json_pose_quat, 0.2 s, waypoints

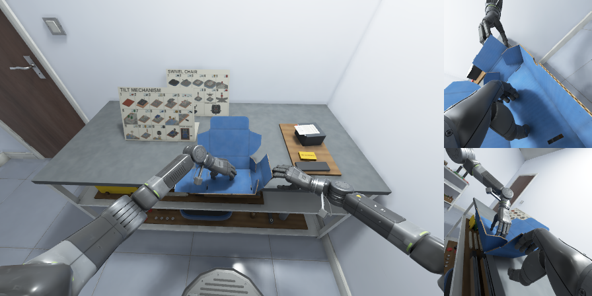R 478 -198 837, 32 55 -77, 38 68 63, 42, tips 15 18 124, 21 75 126, 4 76 125, -12 76 121, -28 78 109. L 523 30 777, 18 0 -98, -5 100 -1, 64, tips 14 -8 124, 19 -86 125, 4 -87 125, -12 -89 121, -27 -89 109. Base. Head 4 45. Camera 76 3 1440, 70 5 -72, 6 -100 0
{"right": {"position": [0.478, -0.198, 0.837], "rotation": [0.092, 0.239, 0.911, 0.324], "gripper": 0.042, "thumb": [0.015, 0.018, 0.124], "index": [0.021, 0.075, 0.126], "middle": [0.004, 0.076, 0.125], "ring": [-0.012, 0.076, 0.121], "little": [-0.028, 0.078, 0.109]}, "left": {"position": [0.523, 0.030, 0.777], "rotation": [0.091, -0.025, 0.996, -0.003], "gripper": 0.064, "thumb": [0.014, -0.008, 0.124], "index": [0.019, -0.086, 0.125], "middle": [0.004, -0.087, 0.125], "ring": [-0.012, -0.089, 0.121], "little": [-0.027, -0.089, 0.109]}, "base": [0.000, 0.000, 0.000], "head": [0.064, 0.787]}

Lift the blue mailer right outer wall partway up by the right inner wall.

{"right": {"position": [0.488, -0.182, 0.855], "rotation": [0.056, 0.150, 0.945, 0.285], "gripper": 0.043, "index": [0.021, 0.075, 0.125], "middle": [0.004, 0.075, 0.125], "ring": [-0.012, 0.076, 0.122], "little": [-0.027, 0.079, 0.109]}, "left": {"position": [0.520, 0.033, 0.768], "rotation": [0.087, -0.022, 0.996, 0.004], "gripper": 0.065, "thumb": [0.015, -0.007, 0.124], "index": [0.021, -0.087, 0.125], "little": [-0.028, -0.090, 0.109]}}
